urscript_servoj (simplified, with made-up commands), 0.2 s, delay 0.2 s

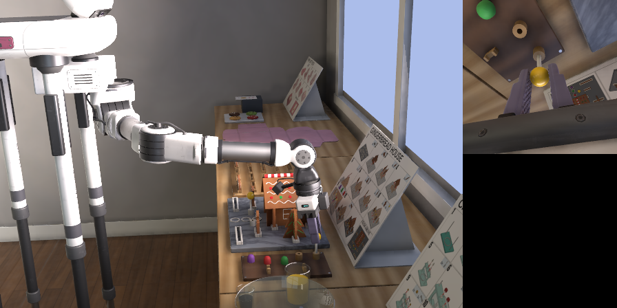R joints 68 90 -95 67 -91 76 -161, 802 -373 874, 16 -5 -99, 33 95 0, 23. Torso joints 642. Base. Camera 589 -1731 1529, 0 95 -30, 100 -1 -4
servoj([1.1875, 1.5779, -1.6616, 1.1731, -1.5798, 1.3272, -2.8165])
rq_move(202)
set_torso([0.642])
set_base([0.000, 0.000, 0.0000])

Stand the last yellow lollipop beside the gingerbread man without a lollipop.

servoj([1.1900, 1.5903, -1.6541, 1.1777, -1.5722, 1.3380, -2.8154])
rq_move(217)
